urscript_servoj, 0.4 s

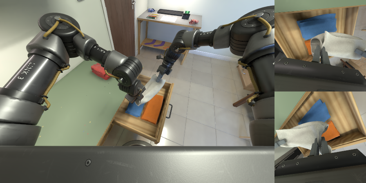R joints 105 18 -129 79 -46 38 -69, 578 -153 888, -19 30 -94, 69 -63 -34, 9. L joints 100 1 -108 121 -69 -20 73, 431 -9 888, 30 -18 -94, 66 -67 34, 5. Torso joints 697. Base. Head 0 54. Camera 123 -1 1383, 58 0 -81, 0 -100 0
servoj([1.8296, 0.3188, -2.2499, 1.3785, -0.8098, 0.6551, -1.2068]) # right
rq_move(234) # right
servoj([1.7508, 0.0192, -1.8793, 2.1102, -1.1982, -0.3554, 1.2812]) # left
rq_move(243) # left
set_torso([0.697])
set_base([0.000, 0.000, 0.0000])
set_head([0.0011, 0.9509])

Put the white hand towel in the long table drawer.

servoj([1.8291, 0.3113, -2.2480, 1.3729, -0.8128, 0.6548, -1.1996]) # right
rq_move(243) # right
servoj([1.7521, 0.0268, -1.8788, 2.1159, -1.1970, -0.3548, 1.2747]) # left
rq_move(255) # left
set_base([0.000, 0.000, -0.0504])
set_head([0.0027, 0.9499])
